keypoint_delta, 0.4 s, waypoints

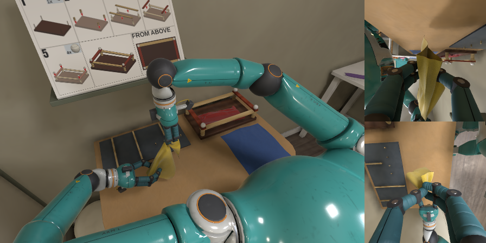R -56 454 397, 0 100 1, 41 1 -91, 0, tips 0 -4 143, 12 2 144, -12 5 145. L -114 607 368, 83 40 39, -42 -1 91, 5, tips 0 15 145, 12 -7 146, -12 -6 146. Base. Camera 719, -2 69 72, 100 3 0

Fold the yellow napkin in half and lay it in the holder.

R500500500t500506498i500495498m500493497 L495497498501501495497502503t500500500i500500500m500501499 B500500500
